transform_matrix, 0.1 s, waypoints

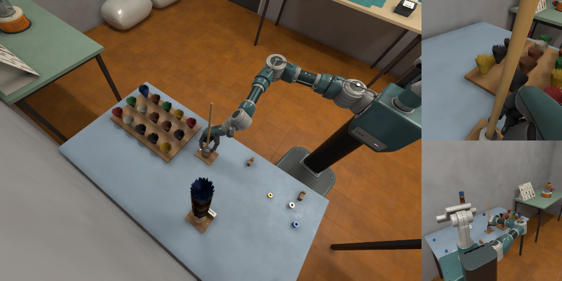R 613 -465 60, 42 19 -89, 42 -91 1, 22, tips 15 21 124, 15 72 126, 7 43 73, -10 40 63, -21 39 57. Base. Camera 938 -173 898, -38 -32 -87, -73 68 6
matrix: 0.807 0.420 0.415 0.613 0.377 -0.907 0.186 -0.465 0.455 0.007 -0.891 0.060; gripper: 0.022; thumb: 0.015 0.021 0.124; index: 0.015 0.072 0.126; middle: 0.007 0.043 0.073; ring: -0.010 0.040 0.063; little: -0.021 0.039 0.057
base: 0.000 0.000 0.000

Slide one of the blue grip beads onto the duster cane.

matrix: 0.804 0.428 0.413 0.613 0.385 -0.904 0.188 -0.465 0.454 0.008 -0.891 0.060; thumb: 0.015 0.020 0.124; index: 0.015 0.073 0.126; middle: 0.007 0.044 0.074; ring: -0.010 0.040 0.065; little: -0.021 0.039 0.059
